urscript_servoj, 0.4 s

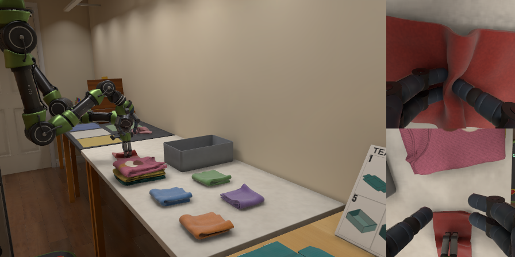R joints -12 0 123 -10 -78 -168, 514 -153 203, 11 0 -99, -99 4 -11, 39, tips 0 -29 145, 12 28 147, -12 28 147. L joints -26 24 61 -37 -101 -69, 556 56 19, 0 0 -100, 5 100 0, 4, tips 0 10 141, 12 -11 144, -12 -11 144. Torso joints 694. Base. Camera 57 -1664 538, 47 86 -21, 88 -48 -3
servoj([-0.2071, 0.0033, 2.1510, -0.1800, -1.3664, -2.9258]) # right
rq_move(176) # right
set_thumb([0.000, -0.029, 0.145]) # right
set_index([0.012, 0.028, 0.147]) # right
set_middle([-0.012, 0.028, 0.147]) # right
servoj([-0.4620, 0.4222, 1.0645, -0.6440, -1.7622, -1.1996]) # left
rq_move(247) # left
set_thumb([0.000, 0.010, 0.141]) # left
set_index([0.012, -0.011, 0.144]) # left
set_middle([-0.012, -0.011, 0.144]) # left
set_torso([0.694])
set_base([0.000, 0.000, 0.0000])

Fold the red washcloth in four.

servoj([-0.2075, 0.0026, 2.1527, -0.1803, -1.3672, -2.9256]) # right
set_index([0.012, 0.027, 0.147]) # right
servoj([-0.4706, 0.3713, 1.1939, -0.6727, -1.7826, -1.2215]) # left
rq_move(255) # left
set_thumb([0.000, -0.012, 0.128]) # left
set_index([0.012, 0.008, 0.135]) # left
set_middle([-0.012, 0.008, 0.135]) # left
